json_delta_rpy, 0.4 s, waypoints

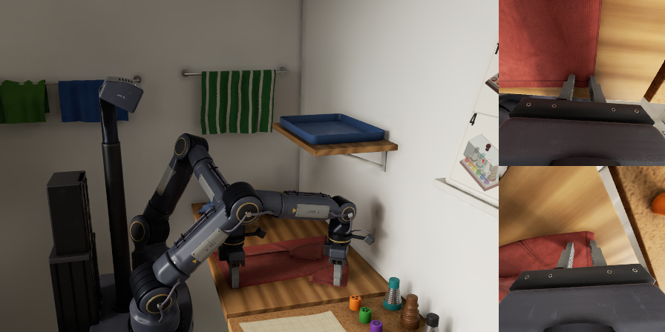R 610 -188 15, 0 0 -100, -50 -87 0, 31. L 301 -124 15, 0 0 -100, -1 -100 0, 28. Base. Camera 68 -1358 729, 22 94 -27, 97 -23 -1

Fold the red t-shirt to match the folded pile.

{"right": {"position": {"x": -0.1, "y": 0.7, "z": -3.8}, "grip": 0.21}, "left": {"position": {"x": -0.3, "y": 0.7, "z": -2.8}, "grip": 0.21}, "base": {"forward": 0.0, "left": 0.1, "turn_left": 0.0}}
